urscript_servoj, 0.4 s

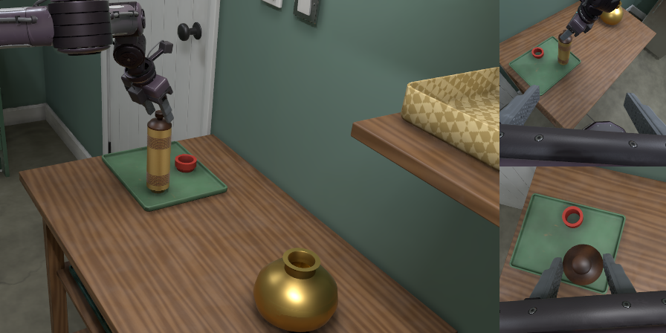R joints 111 57 -120 103 -54 -10 -51, 589 -278 226, 47 4 -88, 8 -100 0, 52. L joints 99 56 -62 125 -66 22 -68, 417 27 468, 20 -70 -68, -91 -39 13, 110. Torso joints 721. Base. Camera -323 -1287 837, 69 54 -48, 65 -75 10
servoj([1.9436, 0.9997, -2.0960, 1.7972, -0.9365, -0.1700, -0.8914]) # right
rq_move(135) # right
servoj([1.7199, 0.9732, -1.0892, 2.1813, -1.1443, 0.3845, -1.1897]) # left
rq_move(0) # left
set_torso([0.721])
set_base([0.000, 0.000, 0.0000])

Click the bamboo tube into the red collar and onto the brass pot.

servoj([1.9417, 0.9956, -2.0936, 1.7953, -0.9406, -0.1725, -0.8805]) # right
rq_move(73) # right
set_base([0.000, 0.000, 0.0002])
